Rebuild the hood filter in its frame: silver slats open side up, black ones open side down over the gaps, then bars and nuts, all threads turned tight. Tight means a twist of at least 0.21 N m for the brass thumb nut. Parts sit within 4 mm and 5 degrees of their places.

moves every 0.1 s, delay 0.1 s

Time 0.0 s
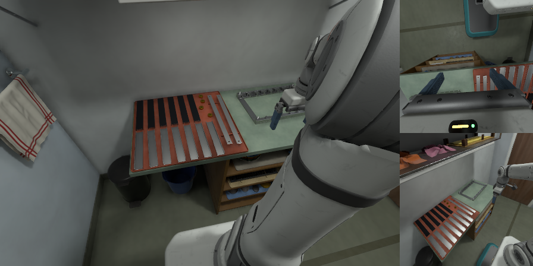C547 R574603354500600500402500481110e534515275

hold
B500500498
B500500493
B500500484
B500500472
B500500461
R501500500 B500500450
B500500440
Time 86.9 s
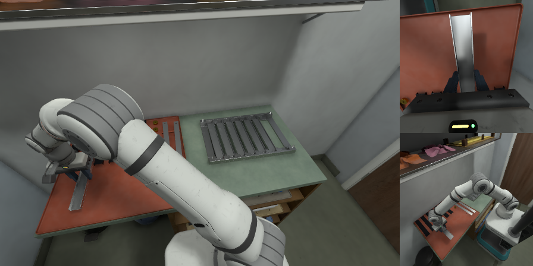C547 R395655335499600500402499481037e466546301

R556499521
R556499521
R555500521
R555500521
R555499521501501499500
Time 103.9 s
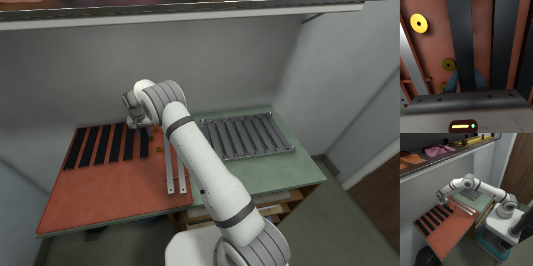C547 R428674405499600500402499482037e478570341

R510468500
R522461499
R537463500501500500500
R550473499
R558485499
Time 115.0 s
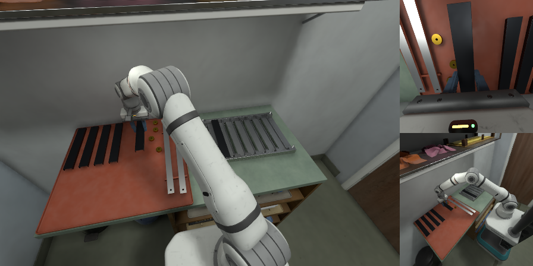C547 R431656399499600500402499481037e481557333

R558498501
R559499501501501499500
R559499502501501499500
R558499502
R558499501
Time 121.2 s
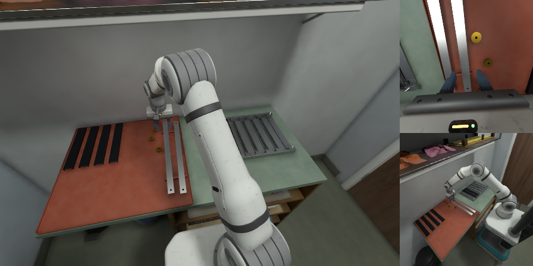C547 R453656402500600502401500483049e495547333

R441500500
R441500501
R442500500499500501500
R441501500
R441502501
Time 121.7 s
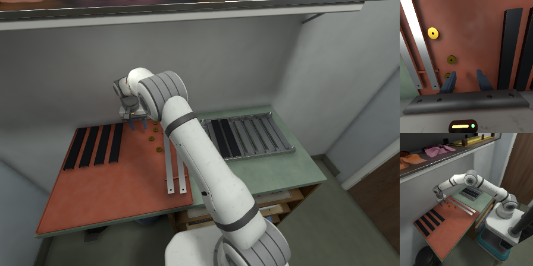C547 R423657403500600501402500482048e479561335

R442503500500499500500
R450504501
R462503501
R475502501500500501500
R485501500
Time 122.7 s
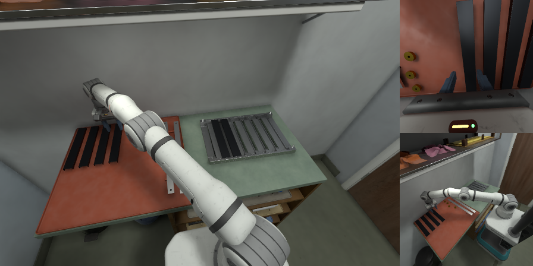C547 R395659403500600500402500481048e462593338

hold
R499502496
R498506491
R498513483
R498520481
R498523485
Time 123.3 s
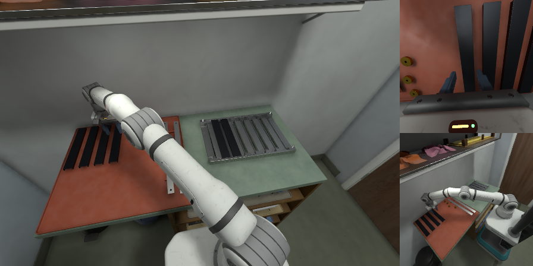C547 R394662398499600500402499481048e462589336

R499523492
R500520497
R501515499
R500510500
R500507500
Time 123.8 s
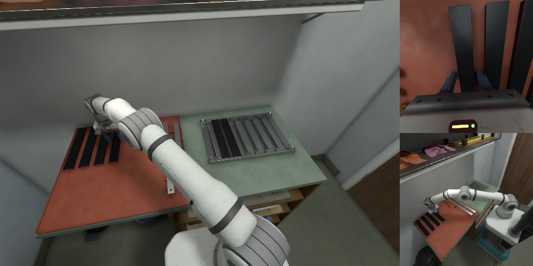C547 R394672395500600500402500481048e460588335

hold
R500501500
R500500500500500500460
R500500500500500500460
R500500500500500500460
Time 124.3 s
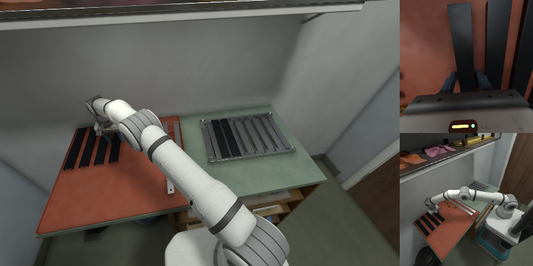C547 R394674395499600500402499481048e460589335

R500499500500500500460
R500499500500500500462
hold
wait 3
R500491500
R502481500
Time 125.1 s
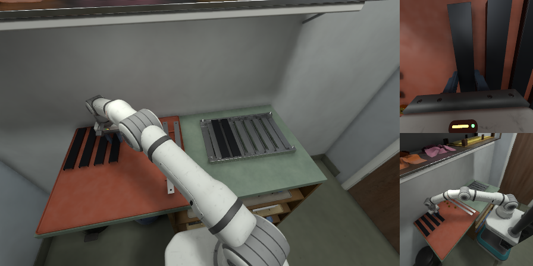C547 R394674395500600500402500481037e460589335

R510468500
R522461501
R538464502
R550474502
R557485503
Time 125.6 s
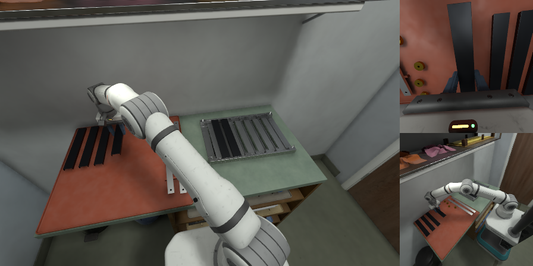C547 R405658396499600500402499481037e466574333

R559490503501500500500
R560495503
R560497503
R560499503500501499500
R560500503
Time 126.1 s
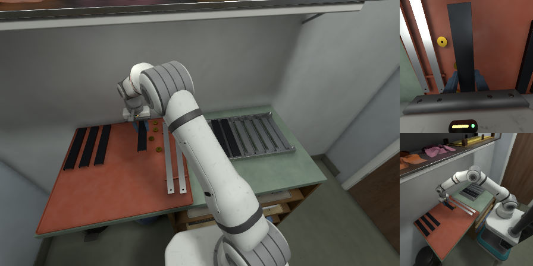C547 R434655398499600501402499481037e483554332

R560500503501501500500
R560499503
R560499503
R560499503
R559500504501500499500
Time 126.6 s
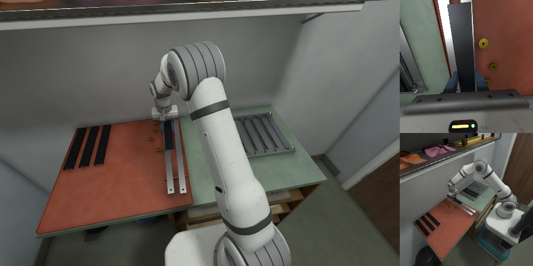C547 R465655399498600502402499482037e499543331

R559499504
R560500503501501500500
R560499503
R560500503
R560499503
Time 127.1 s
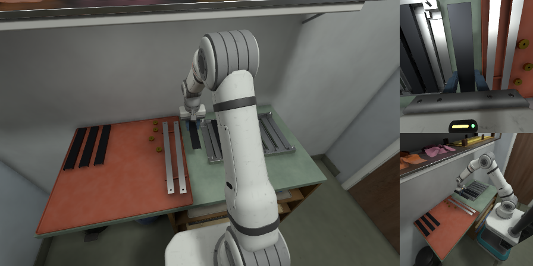C547 R494655401498600504401499483037e513538330

R560500503501500499500
R560500503501501499500
R559500503
R559501503
R559503503501500500500
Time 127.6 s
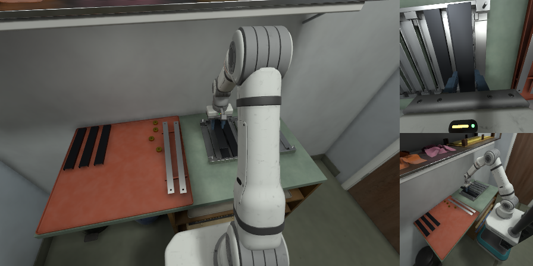C547 R525655403499600505401499484037e527536330

R557504503
R546504503
R533503502
R520503501
R512502500
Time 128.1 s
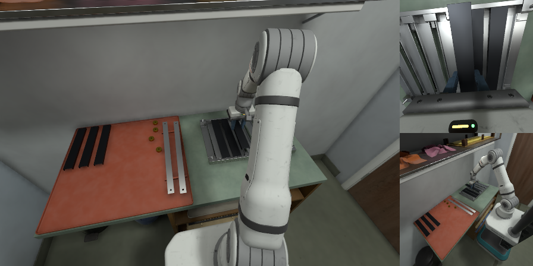C547 R548657404498600505401499484037e539537331

R506501500
R503500500
R502499500
hold
hold
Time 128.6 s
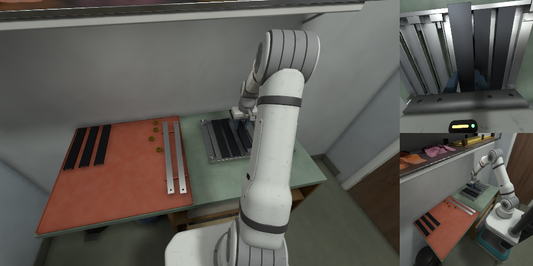C547 R550658404499600506401499484037e541538332

hold
R501505501
R503512502
R503521501
R502524500
R501522498
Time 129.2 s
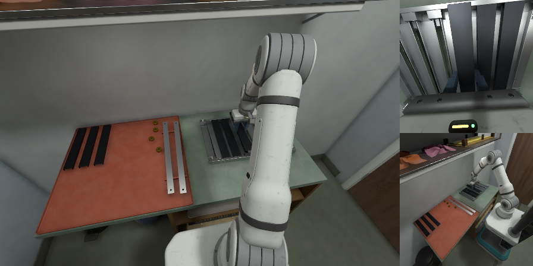C547 R551664405498600505401499484037e542540334

R501517497
R501512498
R500508499
R500505501
hold
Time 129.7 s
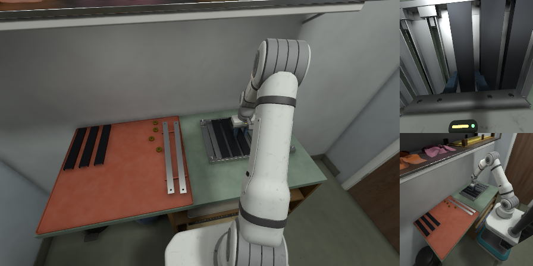C547 R552671404499600504401500484038e543544339

hold
hold
R500500500501500500510
R500500500501500500505
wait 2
R500495500
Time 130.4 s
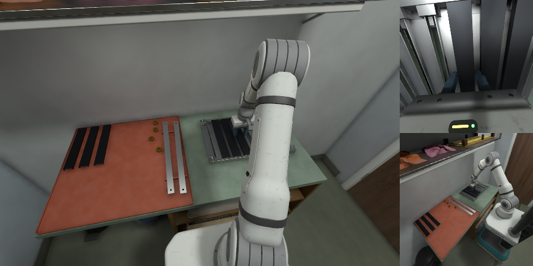C547 R552671404499600505401500484042e543544339

R500487500
R492478498
R478472496
R462473493
R451480491
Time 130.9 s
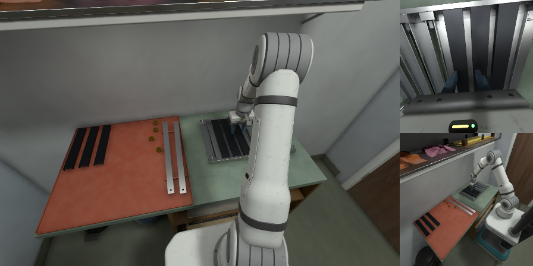C547 R546662403499600506401500484042e540540334

R444489490499500500500
R442494490
R441497490
R442499489
R441500489499500500503
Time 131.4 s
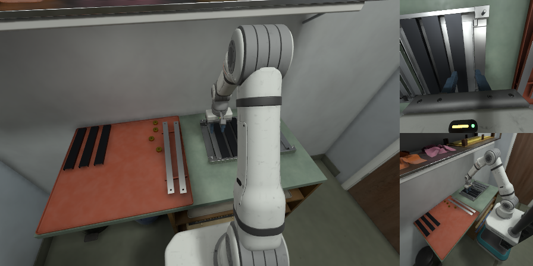C547 R518657398499600505401500484042e527535329

R442500489
R442500490499499501500
R442500490
R441500490
R441500489499500500500
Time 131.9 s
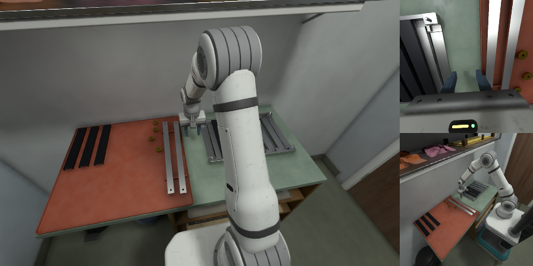C547 R489658393499600504401500483045e513535327

R442500489
R442499490499499500500
R442500490
R441500490
R442500489499500501503
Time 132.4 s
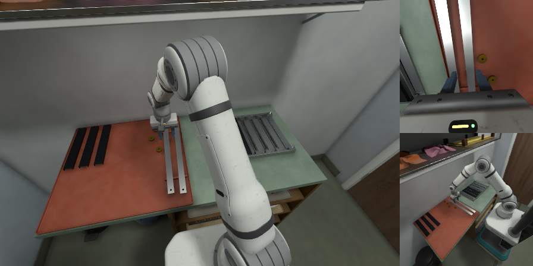C547 R459658388500600502402500483045e498539325

R442500489
R442500489
R441500490500499500500
R441500490499499500500
R442500490
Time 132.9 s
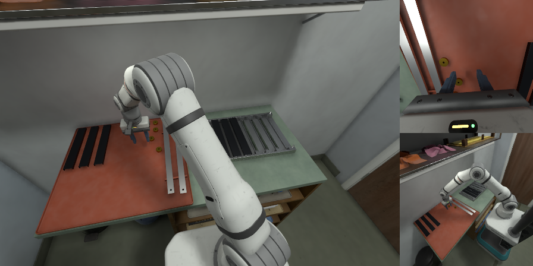C547 R430658382500600501402500482048e484546324

R442501490
R442502489
R442505489
R443507490
R450508491499499501500
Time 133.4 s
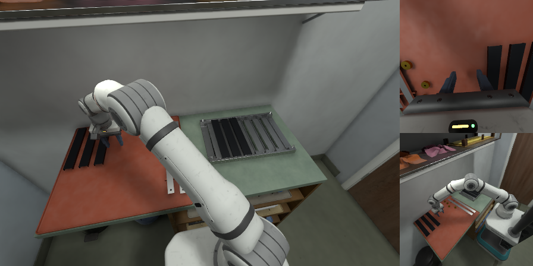C547 R400659377500600500402500482048e468560323

R462508493
R476506496
R486504498
R492502498
R495501499
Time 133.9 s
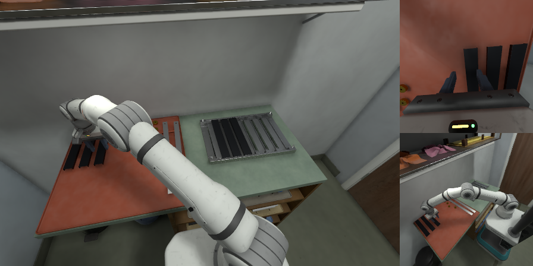C547 R386662374500600500402499481048e458573323

hold
R499500500
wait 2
R500500500
R499500501
R497502506
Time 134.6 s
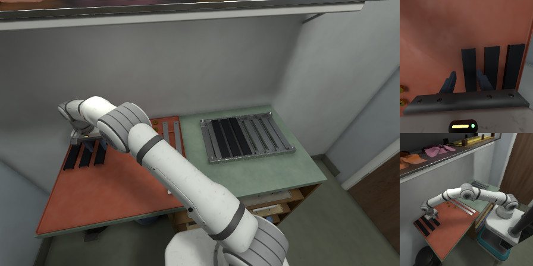C547 R385662374499600500402499481048e457575323

R494506512
R491513520
R489519522
R492521516
R497519506
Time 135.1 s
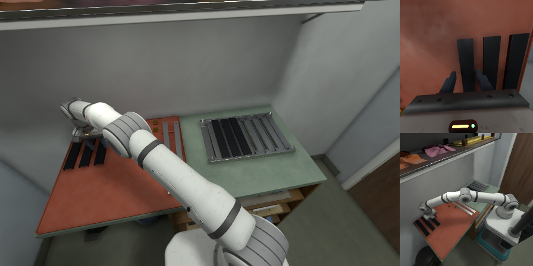C547 R381667381499600499402499481048e454587327

R500513500501500500500
R501510499
R500506500
hold
hold
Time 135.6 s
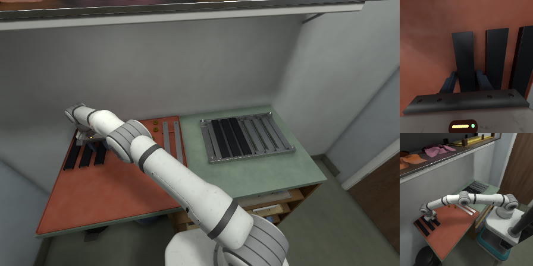C547 R380674382500600500402500481048e453593328

R500499500500500500460
R500499500500500500460
R500499500500500500460
R500499500500500500460
R500500500500500500490
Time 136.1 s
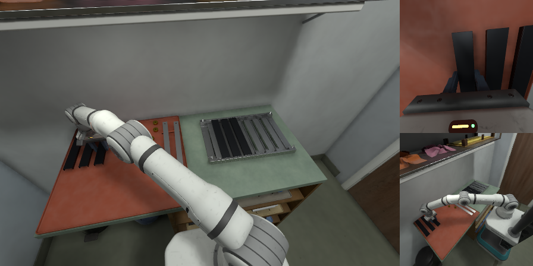C547 R380674382500600500402500481038e453593328

R500500500500500500490
R500500500500500500490
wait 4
R500491500
R502480500
R511466500
R524461501
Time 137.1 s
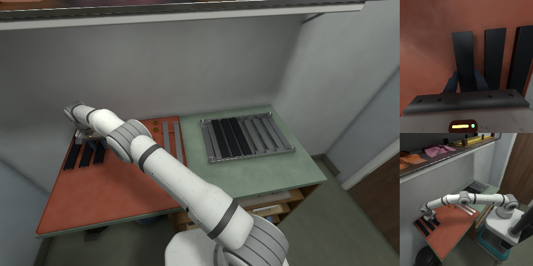C547 R381670382500600500402500481037e454592328

R539464503
R551474504
R558485504499501500500
R561491504
R561496504
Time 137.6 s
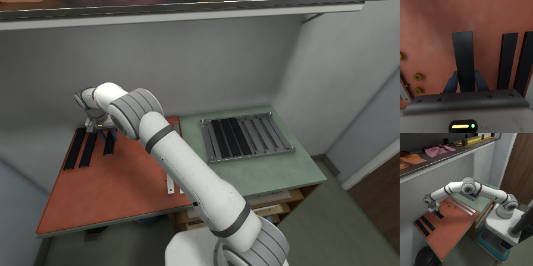C547 R400656384499600500402499481037e466565327

R561498504
R561499504499500499500
R561500504
R561500505
R561499504
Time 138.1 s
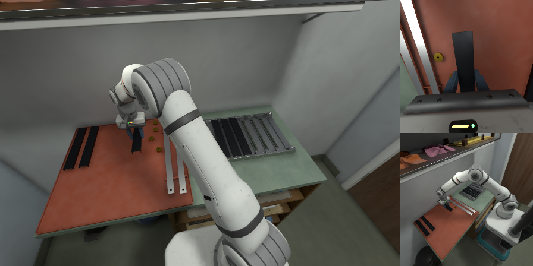C547 R431655386499600498402499482037e483548326

R561499504500501499500
R561499504
R561500505499500499500
R561499505499500499500
R561499505
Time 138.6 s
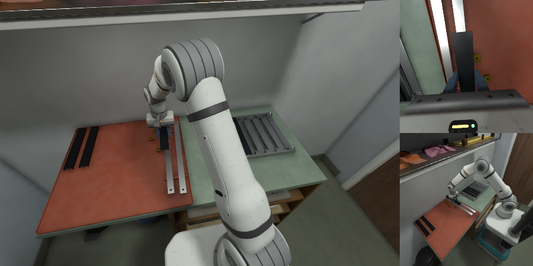C547 R462655388500600498402499482037e499539326

R561499504
R561500504
R560500504499501500500
R560500504
R561499504
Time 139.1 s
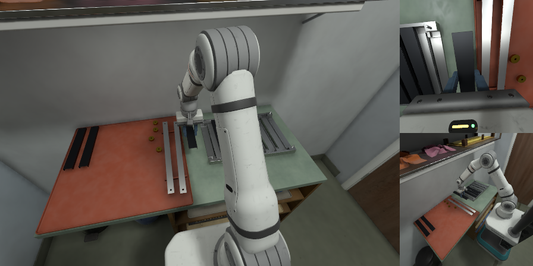C547 R492655391500600497401499483037e513535326

R561499504500500499500
R561499505
R561500505499500499500
R561500505
R560500504
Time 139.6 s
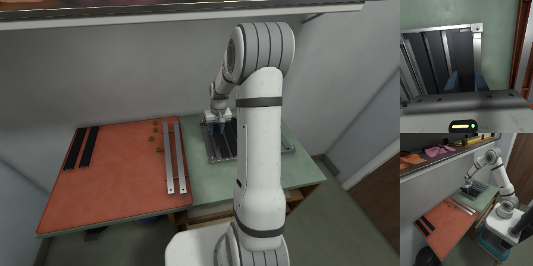C547 R523655393500600496401499483037e528534327

R560501504500501499500
R560502504
R558504505
R548505504
R536504503
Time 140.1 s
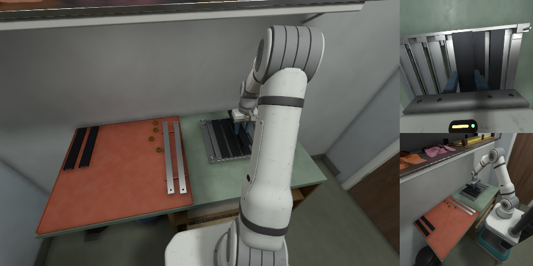C547 R553656395500600495401499484037e541536329

R522503501
R513502501
R507501501
R504500501
hold
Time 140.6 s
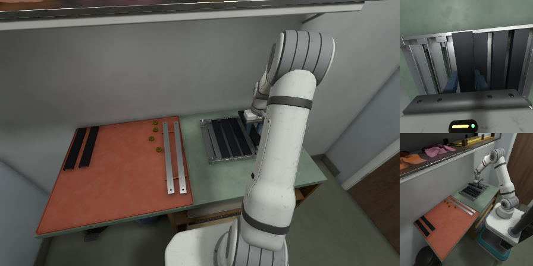C547 R564658396501600495401500484037e547538331

hold
hold
R502505499
R503511498
R504520499
R502524500
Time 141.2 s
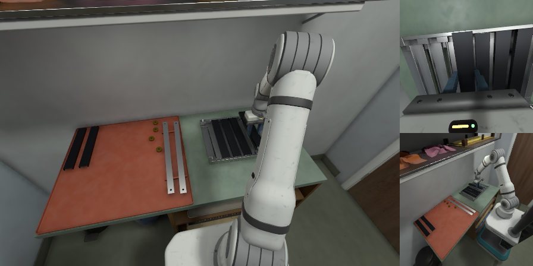C547 R566660396501600496401500484037e548539332

R501523501
R500517502
R500511501500500500500
R500508500
hold
